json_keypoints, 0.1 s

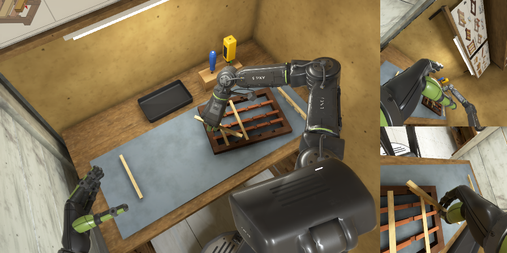R 417 -348 96, 17 -11 -98, -19 97 -15, 7, tips 15 36 124, 24 58 125, 6 58 125, -10 42 56, -22 42 51. L 387 107 479, -20 -98 8, -97 21 10, 96, tips 15 12 123, 21 -106 124, 4 -106 125, -13 -107 122, -28 -104 102. Base. Camera 95 140 1078, 35 -37 -86, -80 -60 -6
{"right": {"points": [395.9, -334.8, 213.2, 419.3, -361.7, 97.8, 414.1, -335.3, 93.8], "thumb": [15.3, 35.8, 123.8], "index": [23.7, 58.2, 124.8], "middle": [5.9, 57.7, 124.9], "ring": [-10.0, 42.5, 56.0], "little": [-21.8, 41.7, 50.8]}, "left": {"points": [411.5, 223.6, 469.2, 330.6, 118.9, 485.0, 443.4, 94.3, 473.6], "thumb": [15.0, 12.0, 123.1], "index": [21.1, -105.7, 124.2], "middle": [4.0, -106.2, 125.3], "ring": [-12.6, -106.9, 121.5], "little": [-28.1, -104.4, 102.2]}, "base": [0.0, 0.0, 0.000]}

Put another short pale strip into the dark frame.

{"right": {"points": [396.1, -354.9, 214.2, 415.0, -373.8, 96.8, 414.1, -353.9, 95.1], "thumb": [16.2, 50.4, 118.7], "index": [22.6, 52.1, 122.6], "middle": [6.0, 50.6, 121.5], "ring": [-10.5, 42.0, 56.6], "little": [-21.5, 41.7, 50.8]}, "left": {"points": [411.4, 223.7, 469.3, 330.5, 119.0, 485.0, 443.3, 94.4, 473.8]}, "base": [-0.1, 0.0, 0.000]}
